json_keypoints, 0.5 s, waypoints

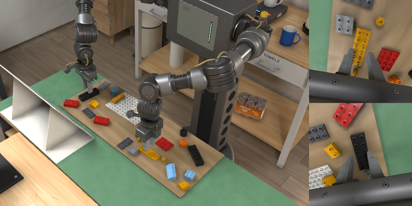R 552 -262 61, 0 -1 -100, -7 -100 1, 29. L 592 176 52, 0 0 -100, -100 -8 0, 29. Base. Camera 1321 879 1172, -55 -51 -66, -70 71 3
{"right": {"points": [552.4, -261.4, 181.4, 554.2, -237.3, 61.3, 550.6, -286.6, 61.6]}, "left": {"points": [592.1, 176.1, 172.3, 567.6, 174.1, 52.4, 616.0, 177.8, 52.3]}, "base": [0.0, 0.0, 0.000]}

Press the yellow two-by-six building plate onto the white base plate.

{"right": {"points": [551.9, -261.5, 181.4, 554.0, -237.5, 61.3, 550.1, -286.8, 61.6]}, "left": {"points": [595.4, 177.4, 147.3, 570.9, 175.7, 27.4, 619.3, 178.6, 27.3]}, "base": [0.3, 0.0, 0.000]}
